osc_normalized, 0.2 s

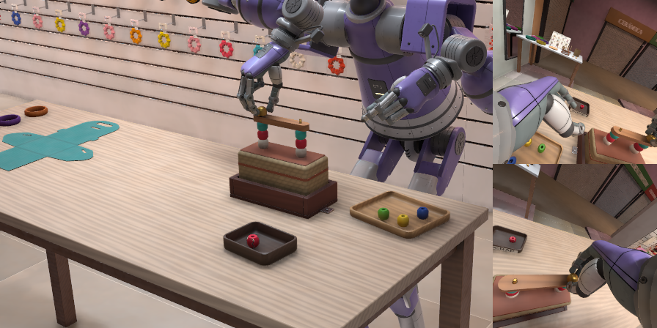R 540 9 204, 0 -1 -100, 85 -52 0, 18, tips 16 31 124, 23 64 125, 7 65 125, -10 43 56. L 512 261 226, 30 -76 -57, -93 -37 0, 22, tips 15 -21 124, 15 -73 125, 6 -43 74, -10 -40 66. Base. Camera 1856 1078 736, -71 -61 -36, -63 77 -5

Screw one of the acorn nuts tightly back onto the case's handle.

[0.003, -0.003, 0.002, 0.003, 0.014, 0.566, 0.52, 0.000, -0.022, 0.001, 0.001, 0.022, 0.000, 0.000, 0.016, 0.001, 0.000, 0.000, 0.000, 0.000, 0.000, 0.000, 0.000, 0.000, 0.000, 0.55, 0.000, 0.000, 0.000, 0.000, 0.000, 0.000, 0.000, 0.000, 0.000, 0.000, 0.000, 0.000, 0.000, 0.000, 0.000]
